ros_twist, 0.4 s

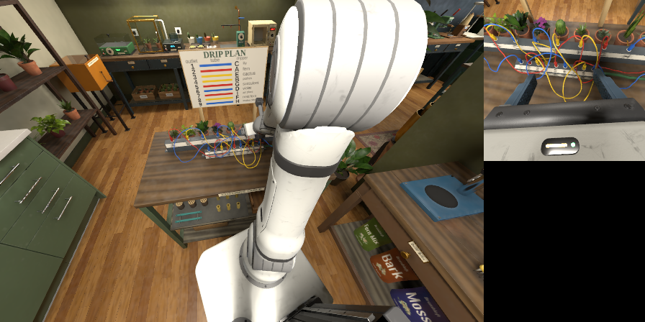R 500 -180 261, 74 -8 -67, -10 -99 1, 93. Base. Head -26 49. Camera -8 116 719, 59 -29 -75, -45 -90 0

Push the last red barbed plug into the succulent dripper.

twist: {linear: {x: -0.017, y: 0.022, z: -0.009}, angular: {x: 0.01, y: 0.00, z: -0.09}}
gripper: {position: 0.093}
cmd_vel: {linear: {x: 0.000, y: 0.000}, angular: {z: 0.000}}
head: {pan: 0.00, tilt: 0.00}
